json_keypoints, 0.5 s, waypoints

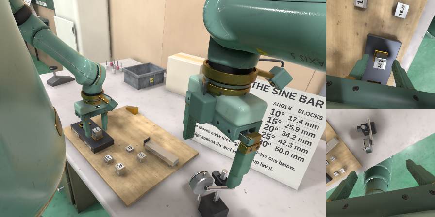R 360 -120 285, 0 0 -100, 0 -100 0, 110. L 245 306 70, 0 0 -100, -95 -30 0, 53. Camera 160 -308 514, 43 75 -50, 89 -45 8
{"right": {"points": [359.6, -120.0, 405.4, 359.6, -55.1, 285.4, 359.6, -185.1, 285.4]}, "left": {"points": [245.1, 305.2, 190.0, 210.0, 294.7, 70.1, 279.5, 316.9, 70.0]}}

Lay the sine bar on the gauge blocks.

{"right": {"points": [359.7, -120.0, 405.4, 359.8, -55.0, 285.4, 359.8, -185.0, 285.4]}, "left": {"points": [306.2, 259.5, 213.5, 270.9, 248.2, 93.7, 339.7, 272.6, 93.4]}}
